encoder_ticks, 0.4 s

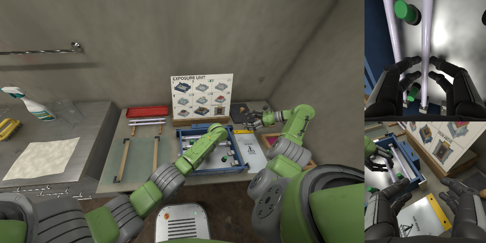R joints 48 35 37 20 97 -131 38, 565 -456 170, 38 66 -64, 86 -50 0, 62, tips 18 -39 146, 18 39 147, -18 39 147, -18 -39 147. L joints -50 16 48 28 19 -99 81, 483 -200 44, 26 1 -97, -97 -1 -26, 15, tips 19 16 146, 18 -16 146, -18 -16 146, -18 15 146. Torso joints 752. Base. Camera 110 -10 773, 63 -5 -78, -8 -100 0
2590,2441,2473,2273,3151,552,2477,62,18,-39,146,18,39,147,-18,39,147,-18,-39,147,1481,2230,2590,2371,2260,920,2973,15,19,16,146,18,-16,146,-18,-16,146,-18,15,146,752,0,0,2048

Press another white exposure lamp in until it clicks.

2590,2440,2475,2272,3152,550,2479,62,18,-38,146,18,39,146,-18,39,147,-18,-39,147,1477,2219,2610,2394,2279,878,2984,3,19,9,147,18,-9,147,-18,-10,147,-18,9,147,751,0,0,2048
